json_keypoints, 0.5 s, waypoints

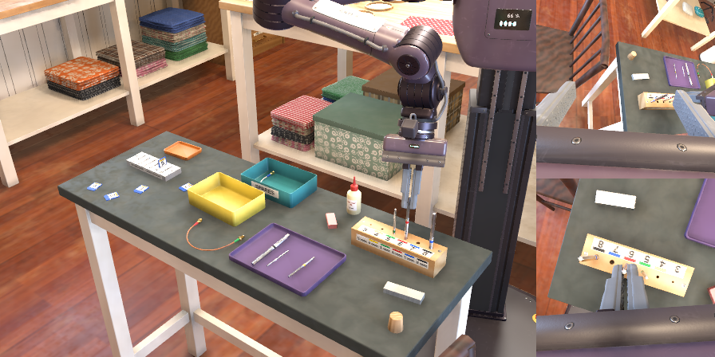R 396 -192 122, 36 -2 -93, -3 -100 0, 4. L 454 88 279, 49 -64 -59, -53 -76 39, 110. Base. Camera 1397 -160 766, -82 -25 -51, -26 96 -5
{"right": {"points": [352.4, -190.2, 233.9, 396.1, -180.2, 122.0, 395.3, -204.0, 122.0]}, "left": {"points": [395.3, 165.2, 350.0, 419.4, 38.8, 304.6, 487.8, 137.0, 253.7]}, "base": [0.0, 0.0, 0.000]}

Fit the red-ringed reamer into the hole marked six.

{"right": {"points": [337.1, -190.7, 235.5, 395.5, -182.5, 130.5, 394.8, -202.5, 130.4]}, "left": {"points": [395.8, 165.1, 349.9, 419.9, 38.7, 304.3, 488.2, 137.0, 253.5]}}
